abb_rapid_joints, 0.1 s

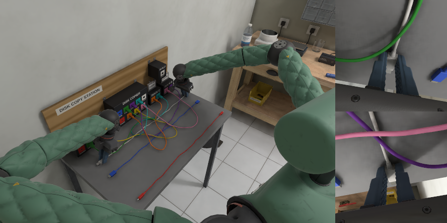R joints 104 31 -124 83 -93 75 -60, 927 -262 15, 12 -32 -94, 93 36 0, 14. L joints 104 53 -120 112 -93 89 -11, 691 347 15, -12 32 -94, -93 -36 0, 14. Torso joints 589. Camera -11 442 875, 64 -40 -65, -50 -86 3
T_ROB_R: MoveAbsJ [103.9,31.2,-123.6,83.1,-93.1,74.9,-59.8], vmax, fine, tool0;
T_ROB_R: g_MoveTo 13.7;
T_ROB_L: MoveAbsJ [104.4,52.6,-119.7,112.0,-93.1,89.2,-11.0], vmax, fine, tool0;
T_ROB_L: g_MoveTo 13.7;
Set_torso [588.6];

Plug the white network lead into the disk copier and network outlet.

T_ROB_R: MoveAbsJ [104.0,31.2,-123.6,83.1,-93.0,75.1,-59.9], vmax, fine, tool0;
T_ROB_R: g_MoveTo 0.0;
T_ROB_L: MoveAbsJ [104.6,52.6,-119.6,112.1,-93.0,89.4,-11.2], vmax, fine, tool0;
T_ROB_L: g_MoveTo 0.0;
